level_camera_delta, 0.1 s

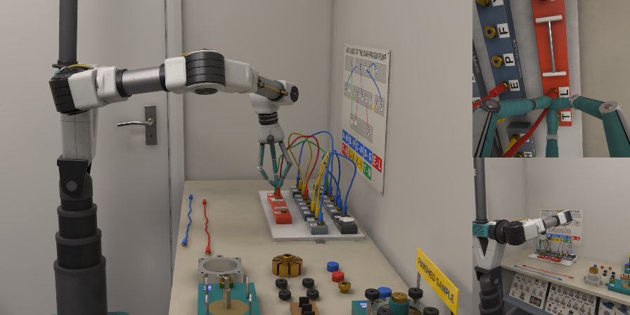R 129 503 1911, 15 99 7, -84 8 54, 0, tips 0 -5 198, 1 2 195, -5 5 199. Base. Camera 583, 0 21 98, 100 0 0

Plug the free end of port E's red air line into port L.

R500500500500500500506t500510496i495496498m516489492
